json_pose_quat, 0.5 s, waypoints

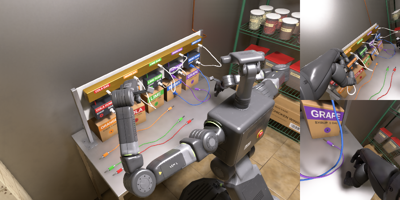R 379 -372 61, 19 15 -97, 61 -79 0, 19, tips 16 24 107, 17 70 108, 7 44 74, -10 40 66, -22 39 60. L 338 312 458, 20 -42 -88, -78 47 -41, 18, tips 17 -23 107, 17 -70 107, 6 -43 74, -10 -40 66, -21 -39 60. Base. Camera -347 760 1103, 61 -46 -64, -64 -77 -6
{"right": {"position": [0.379, -0.372, 0.061], "rotation": [0.042, -0.939, -0.320, -0.116], "gripper": 0.019, "thumb": [0.016, 0.024, 0.107], "index": [0.017, 0.070, 0.108], "middle": [0.007, 0.044, 0.074], "ring": [-0.010, 0.040, 0.066], "little": [-0.022, 0.039, 0.060]}, "left": {"position": [0.338, 0.312, 0.458], "rotation": [0.010, 0.454, -0.857, 0.243], "gripper": 0.018, "thumb": [0.017, -0.023, 0.107], "index": [0.017, -0.070, 0.107], "middle": [0.006, -0.043, 0.074], "ring": [-0.010, -0.040, 0.066], "little": [-0.021, -0.039, 0.060]}, "base": [0.000, 0.000, 0.000]}

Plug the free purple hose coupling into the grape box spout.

{"right": {"position": [0.529, -0.373, 0.031], "rotation": [0.034, -0.950, -0.287, -0.118], "thumb": [0.017, 0.023, 0.107], "little": [-0.021, 0.039, 0.059]}, "left": {"position": [0.339, 0.312, 0.457], "rotation": [0.011, 0.454, -0.857, 0.243], "gripper": 0.019, "thumb": [0.017, -0.023, 0.106], "index": [0.016, -0.071, 0.107]}}
